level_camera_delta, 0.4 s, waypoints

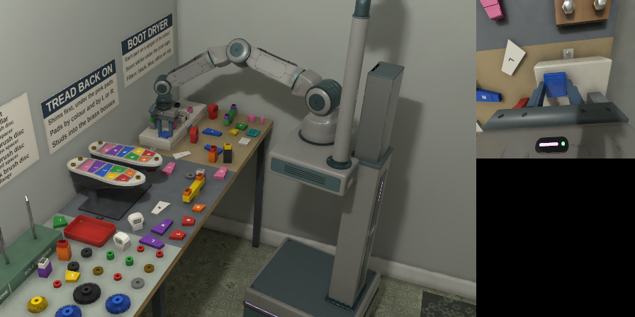R -282 1110 2014, 0 100 -1, -93 0 36, 41. Base. Camera 1174, 2 52 85, 100 -3 0

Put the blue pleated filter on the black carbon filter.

R502462506500500500495 B500500500
